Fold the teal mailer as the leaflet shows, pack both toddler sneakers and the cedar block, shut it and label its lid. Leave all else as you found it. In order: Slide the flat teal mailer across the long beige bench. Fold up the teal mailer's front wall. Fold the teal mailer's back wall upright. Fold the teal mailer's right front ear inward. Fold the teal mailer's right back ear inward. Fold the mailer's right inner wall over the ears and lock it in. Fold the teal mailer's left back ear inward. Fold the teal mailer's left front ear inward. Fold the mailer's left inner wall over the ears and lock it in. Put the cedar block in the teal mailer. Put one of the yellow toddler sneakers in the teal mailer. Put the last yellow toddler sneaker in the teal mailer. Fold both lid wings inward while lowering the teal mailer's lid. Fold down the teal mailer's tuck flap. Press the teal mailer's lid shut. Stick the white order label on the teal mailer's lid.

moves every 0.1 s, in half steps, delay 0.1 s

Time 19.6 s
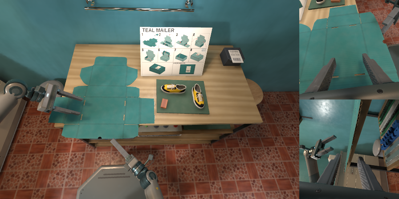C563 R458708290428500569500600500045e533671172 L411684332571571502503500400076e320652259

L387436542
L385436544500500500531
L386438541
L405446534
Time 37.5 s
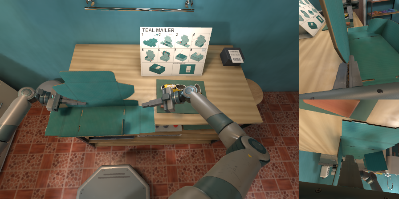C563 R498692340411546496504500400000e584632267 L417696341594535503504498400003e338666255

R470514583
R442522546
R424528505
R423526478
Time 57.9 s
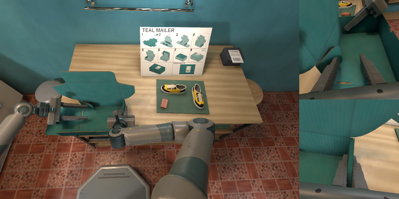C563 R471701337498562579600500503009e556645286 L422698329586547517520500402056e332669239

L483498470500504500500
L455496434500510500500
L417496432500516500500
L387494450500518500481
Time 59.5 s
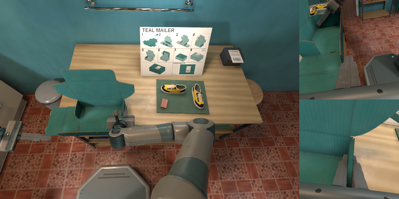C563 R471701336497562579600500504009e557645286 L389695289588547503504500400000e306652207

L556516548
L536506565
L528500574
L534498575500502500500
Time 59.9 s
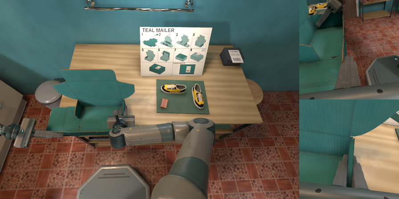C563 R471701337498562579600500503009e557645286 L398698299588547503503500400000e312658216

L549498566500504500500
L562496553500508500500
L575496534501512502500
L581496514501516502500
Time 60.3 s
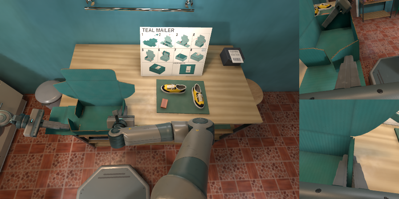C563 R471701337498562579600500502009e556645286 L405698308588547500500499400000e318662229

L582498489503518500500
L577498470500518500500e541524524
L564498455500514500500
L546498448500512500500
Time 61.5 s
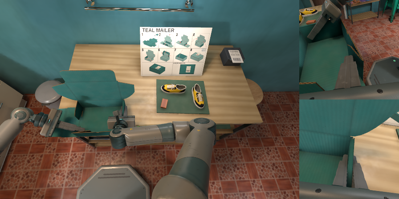C563 R471701336497562579600500504009e557645286 L419697304587548489487501401000e325666234

L378488554526510511500
L365480524534516515500
L359474498538518517500
L358470481539520516500
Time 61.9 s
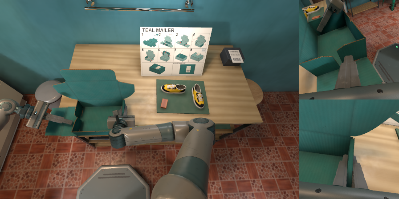C563 R471701337497562579600500504009e557645286 L399695311583555492480516403000e315658236

L358472471539520516500
L360486467539522516500
L362504463539522516500e439442438
L367528462539522516500e454454435
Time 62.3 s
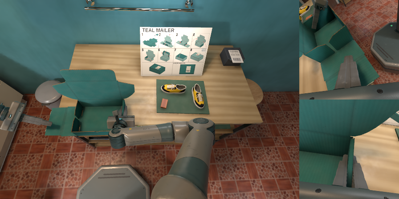C563 R471701337497562579600500504009e557645286 L375692306577563496467535412000e302647227

L377550462538520517500
L404566465534518515500
L437574470527516512500
L484572482519510508500
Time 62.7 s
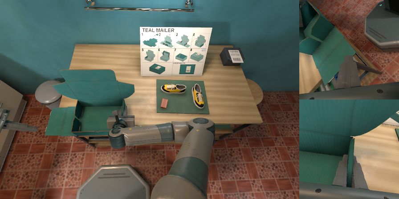C563 R471701337497562579600500504009e557645286 L358702301572569501455548425000e298642217

L522566493
L548562501
L557552502
L552524503
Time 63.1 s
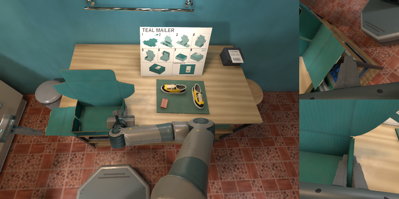C563 R471701337497562579600500504009e557645286 L363713300571570503453550428000e303648216

L543490500
L532454499
L526428498500502500500
L533412498507508500500
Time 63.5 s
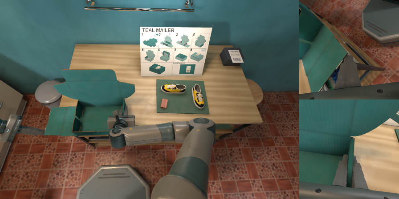C563 R472701337497562579600499504009e557645286 L368709301570571503452550428000e302648217

L540404500514514499500
L548402501521522502500
L556402505525526504500
L563404510528530507500
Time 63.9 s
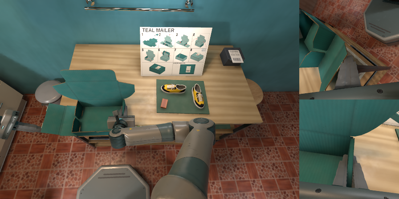C563 R471701337497562579600500504009e557645286 L375693301570572503445556438000e299644219

L570408517528532511510
L574420522529534516507
L578432527527534520512
L579446528525534524500e544522609
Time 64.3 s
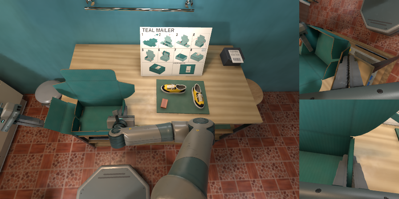C563 R471701337498562578600500503009e556645286 L386680304564577502430559459012e301644231

L580458530525532526514e557524620
L580470530524534529500
L577482532521532532518
L570496533516530535500
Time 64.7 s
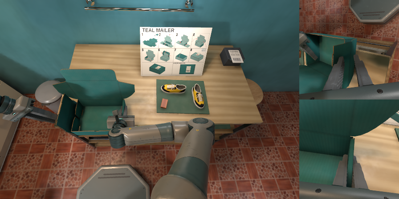C563 R471701337498562579600500503009e556645286 L399675310551586501416551481044e311648251

L562506533512524539516
L555514534508520544500e580484630
L548520534505514546512e572460633
L538528531502508549500e564442629
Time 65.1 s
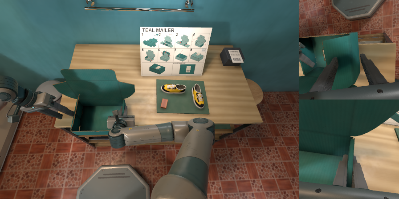C563 R471701337498562578600500503009e556645286 L409677315530595501405530495072e324646272

L530532527500504547505e562438616
L516524518501500534500e546454581
L509516508501500522500e528472547
L507526502500500517500e524484532
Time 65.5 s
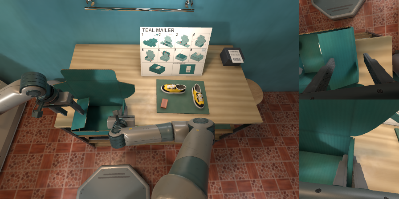C563 R472701337498562579600500503009e556645286 L413681319509600500400509497077e332638287

L510544500499500518500e530486533
L512562499499500516500e524484529
L510568500500500510500e513486518
L504570499e504498502
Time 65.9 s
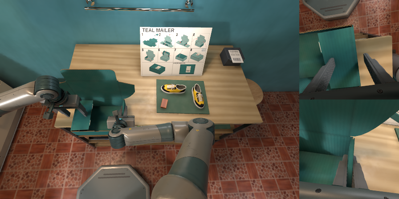C563 R471701337497562579600500503009e556645286 L414690319500600500400500497076e335636291

L500568497501500502491e501512492
L495566496
L488560497500500500485
L479548498
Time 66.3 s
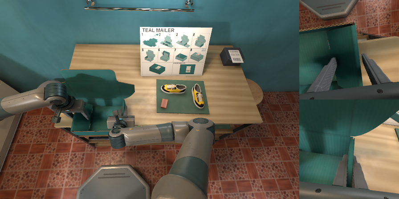C563 R471701337497562579600500503009e556645286 L414701319500600500400500497052e335638289

L473532498500500500484
L470518497
L472504496
L478500497
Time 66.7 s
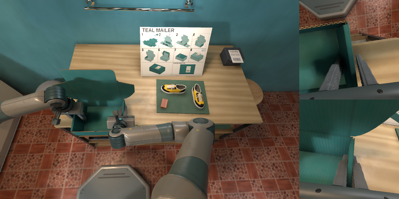C563 R471701336497562579600500503009e556645286 L410705319500600500400500497037e332639286

L483500498501500502477
hold
hold
L490504497499498506500
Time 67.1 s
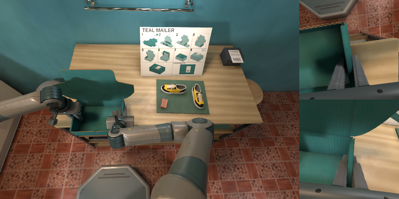C563 R471701336497562579600500503009e556646286 L409704319502600501400502497016e330639285

L490504497499498506492
L490504497499498506492
L495504496498500504495
L496504498500500503495
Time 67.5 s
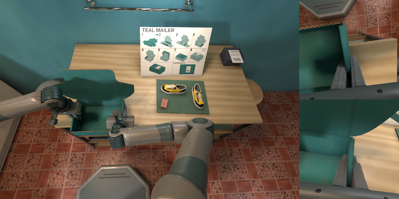C563 R471701337497562579600500503009e556645286 L409704319500600500400500496009e330639286

L496504498498500501497
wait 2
L498512497
L500522497
L500532497
L500540497
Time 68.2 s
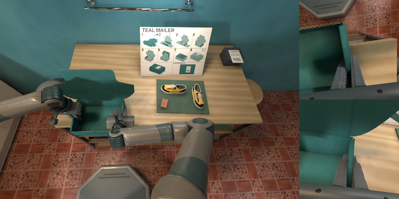C563 R471701336498562579600500503009e556645286 L409704319500600500400500497009e331639286

L500542497
L500540497498498501506
hold
hold
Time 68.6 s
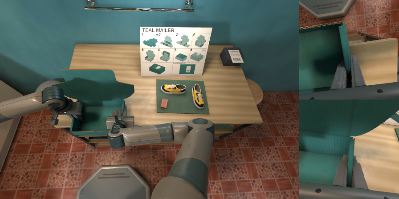C563 R471701336498562579600500503009e556645286 L409706319500600500400500497009e331640286

L501528494500500500500
hold
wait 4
L500498500
hold
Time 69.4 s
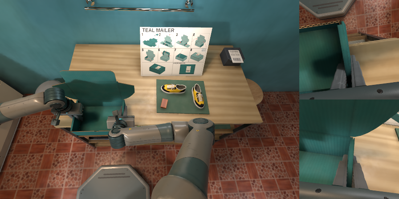C563 R471701337497562579600500503009e556645286 L409707319500600501400500497009e331640285

hold
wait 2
L500498497500500500500
hold
hold
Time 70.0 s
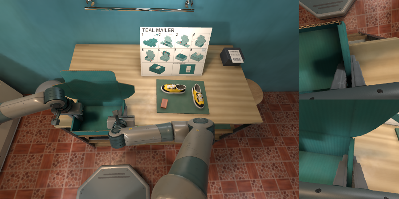C563 R471701337498562579600500503009e556645286 L409707319500600500400500497009e331640285

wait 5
L499498498500500500515
hold
hold
L502498499
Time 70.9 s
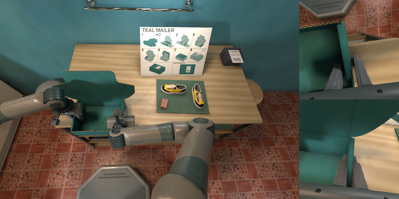C563 R471701337497562579600500503009e557645286 L409707319500600500400500497024e331640285

hold
L500478497
L501448494
L501414494
L501392494
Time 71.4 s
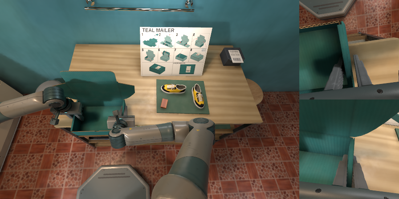C563 R471701337497562579600500504009e557645286 L409703319501600501400501497024e331638286

L500388497498500501500e500450537
L500396497e495432544
L490432497e486438531
L475472496e473458508
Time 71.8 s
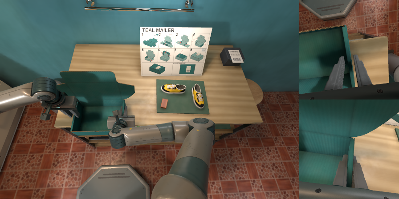C563 R471701337497562579600500504009e557645286 L409685319500600500400500497024e329628292

L472506496
L479524496
L490534497
L499536498
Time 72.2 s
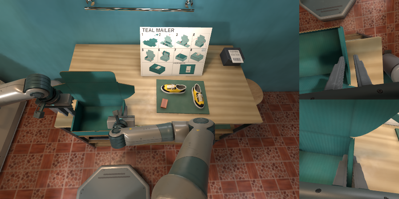C563 R471701337497562579600500504009e557645286 L406686319500600500400500497024e326627291

L500528500
L499522498501500502500
hold
hold
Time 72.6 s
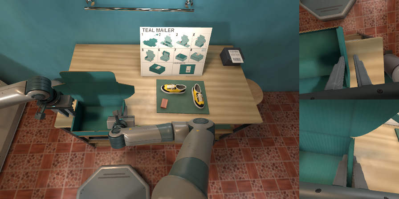C563 R471701336497562579600500503009e556645286 L406687319501600500400501497024e326628290

L496508498492492496500
L492492499486482488500
R500496510 L489474498477472480500
R498494524 L487456500475468476500
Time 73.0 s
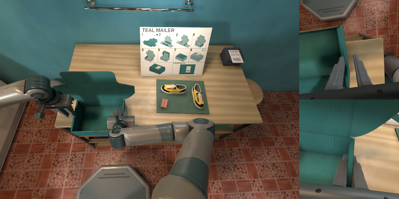C563 R471701337497562579600500503009e557645286 L405687319505600496400505492024e323628288

R498492541 L487446500474468475500
R496492555 L485448504474468472504
R497494562e491478524 L481456512474466472500
R496496565501500502500e492478526 L474464519473466470505
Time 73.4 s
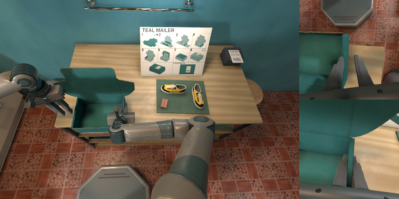C563 R471701344498562579600499504009e556643288 L403680319521596483405516472028e317626284

R496496558e492480523 L469470526471468472500
R497496550e493484518 L466476531472468473505
R498496531 L465476534472468473500
R500498517 L464478535474468472506
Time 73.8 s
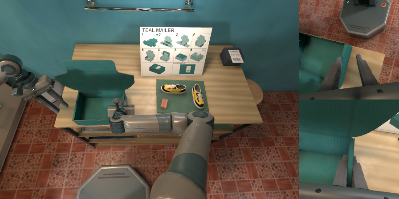C563 R470700353498562579600499504009e554640292 L398675324540588474416524452038e312625279

L462478533474466472500
L462480533474466472505
L462480533474468472500
L464480535474468472506
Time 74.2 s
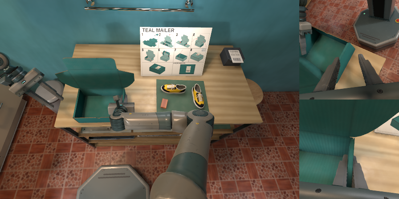C563 R470701355497562579600500504009e554640292 L392672330558576471430528434049e309626275

L465480534472468473500
L465478534472468473505
L465480534472468473500
L465480534474468472505
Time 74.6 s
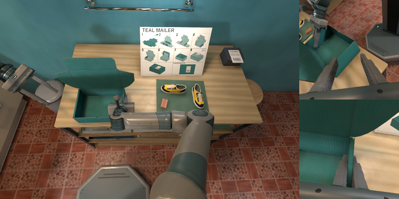C563 R470701355497561579600500504009e554640292 L385669335574561472448526418060e309627273

R500498497500500503500 L468480537474466472500
L472484536474466472503
L477486540472466473500
L486488541472468473500
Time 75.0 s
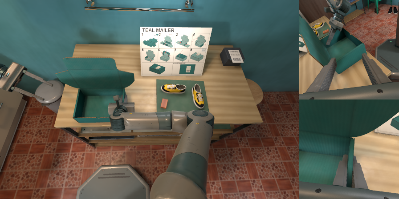C563 R470701355497562579600500504009e554640292 L380666342587544479468519407068e309630271

L494492545472468473500
L503496548474468472500
L512500549474468472500
L523504550474468472500
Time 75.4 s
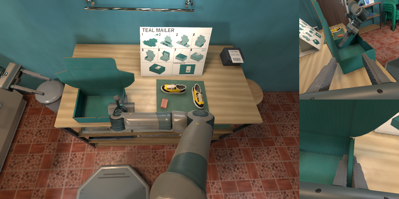C563 R470701355497562579600500504009e555640292 L379665349596527490487507401068e313635272

L541506544479472478500
L564508535484480485500
L581510522491488492500e529528508
L592510513e531524512
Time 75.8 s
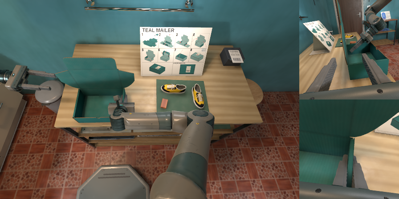C563 R470701355497562579600500504009e555640292 L387666357599515502502495400068e318640272

L596512508e532522513
R502496499 L596510505500498500497e536522515
L596512505e539522518
L594512505500500500495
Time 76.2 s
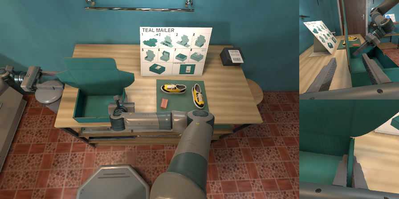C563 R470700355497562579600500504009e555640292 L401668358599514503503495400065e322644274

L595510506
L592510506
L574508505
L546504501
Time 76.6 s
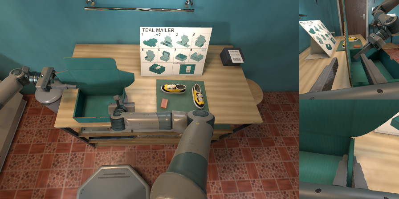C563 R470700355497562579600500504009e555640292 L416671360599514502503495400060e329647277

hold
hold
hold
L500498497500500500460
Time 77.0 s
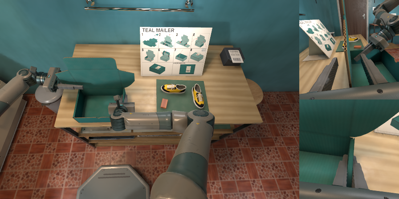C563 R470700355497562579600500504009e555640292 L420671360599514502503495400060e330648277

L500498497500500500460
L500498497500500500460
L500498497500500500480
L500496497
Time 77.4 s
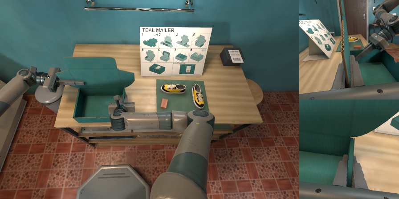C563 R470700355497562579600500504009e555640292 L420671360599514503504495400003e330648277

hold
hold
hold
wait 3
R502502499
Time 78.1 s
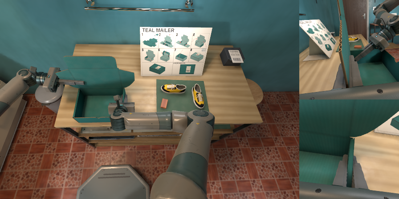C563 R470700355497562579600500504009e555640292 L420671360599514503504495400002e330648277

R502506499
hold
R500504497499500498517
hold
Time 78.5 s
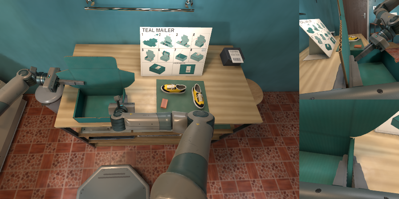C563 R470701355497562579600501504024e555640291 L420671360599515503504495400002e330648277

L499496498
hold
R502492496 L500496497
R503462480488504501500
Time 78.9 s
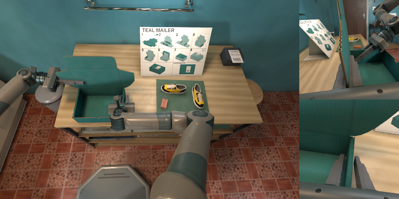C563 R470701354497562578600500504026e554640292 L419671360599514502503495400002e330648277

R504426462477506502500e509460526
R506396448468510504500e510442537
R514388442462510503500e513434538
R540398447460512503500e534430525
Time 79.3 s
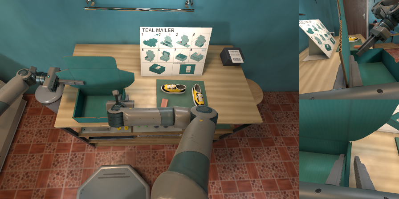C563 R471688348499573569600502499026e556633296 L419671360599514502503495400002e330648277

R573412458458512504507e558422507
R604436472458512504500e584418485
R622454486458512504505
R632474496458512504500
